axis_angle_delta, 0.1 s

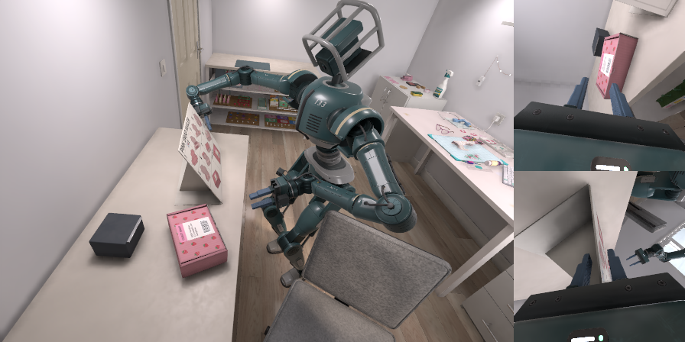R 491 -306 951, -18 75 -63, -87 18 46, 30. L 426 245 959, 97 -3 -23, -23 1 -97, 40. Base. Camera 671 793 1551, -32 -73 -61, -94 33 10

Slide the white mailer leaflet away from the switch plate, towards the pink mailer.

right position: 0.2 -0.6 0.5
left position: 0.0 0.0 0.0
base: 0.0 0.0 0.0
